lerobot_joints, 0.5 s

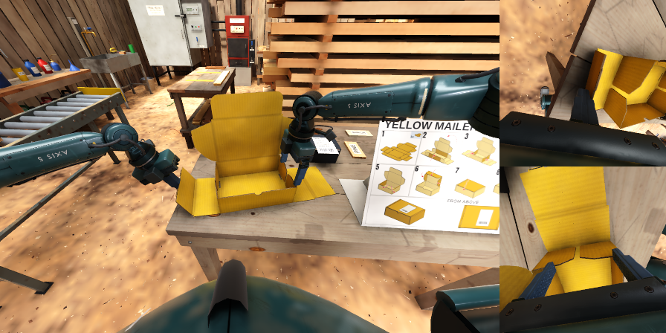R joints 110 35 -119 91 -70 71 -50, 500 -172 85, -1 6 -100, -99 -14 0, 102. L joints 88 53 -95 99 -76 66 -133, 480 181 58, 4 -41 -91, 8 -91 41, 0. Torso joints 313. Base. Camera 109 -6 449, 75 -6 -66, -9 -100 0
{"right_j1.pos": 110.3, "right_j2.pos": 34.7, "right_j3.pos": -119.0, "right_j4.pos": 90.6, "right_j5.pos": -69.8, "right_j6.pos": 71.4, "right_j7.pos": -49.6, "right_grip.pos": 93, "left_j1.pos": 87.9, "left_j2.pos": 53.0, "left_j3.pos": -94.6, "left_j4.pos": 98.6, "left_j5.pos": -75.8, "left_j6.pos": 65.8, "left_j7.pos": -133.4, "left_grip.pos": 0, "t1.pos": 312.6, "forward.pos": 0.0, "left.pos": 0.0, "turn_left.pos": 0.0}

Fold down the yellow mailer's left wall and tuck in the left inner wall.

{"right_j1.pos": 107.9, "right_j2.pos": 33.6, "right_j3.pos": -119.8, "right_j4.pos": 88.3, "right_j5.pos": -69.5, "right_j6.pos": 71.0, "right_j7.pos": -50.5, "right_grip.pos": 95, "left_j1.pos": 84.3, "left_j2.pos": 51.5, "left_j3.pos": -94.0, "left_j4.pos": 97.3, "left_j5.pos": -75.3, "left_j6.pos": 61.4, "left_j7.pos": -134.6, "left_grip.pos": 0, "t1.pos": 311.4, "forward.pos": 0.0, "left.pos": 0.0, "turn_left.pos": 0.0}
